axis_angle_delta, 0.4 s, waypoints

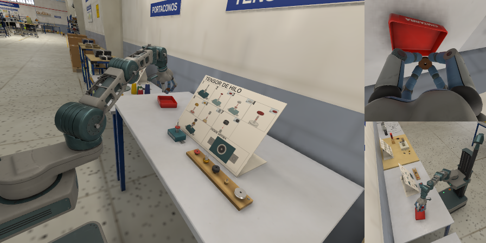R 789 320 105, 47 20 -86, 67 55 49, 27, tips 0 -24 156, 24 0 157, 0 23 156, -23 0 156. Base. Camera 141 -557 415, 61 66 -44, 77 -63 12

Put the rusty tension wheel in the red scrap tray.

position: 0.4 0.4 -2.2; rotation: 0.80 -0.61 0.00 1.1; gripper: 1.3; thumb: 0.0 0.6 -0.3; index: -1.0 -0.1 -0.5; middle: 0.0 -1.0 -0.5; ring: 0.7 -0.1 -0.3
base: 0.0 0.0 0.0
